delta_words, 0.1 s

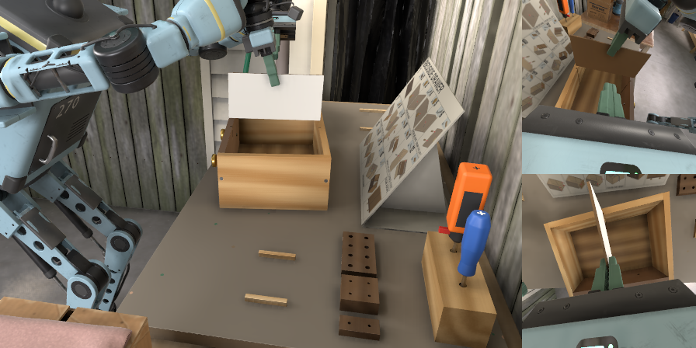R 30 281 1008, 26 96 -1, -4 0 -100, 3. L 33 252 1153, -4 52 -85, -100 -1 4, 0. Base. Camera 551, 0 46 89, 100 0 0

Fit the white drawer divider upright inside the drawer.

R down 9 tipleft 1 close 3 L right 1
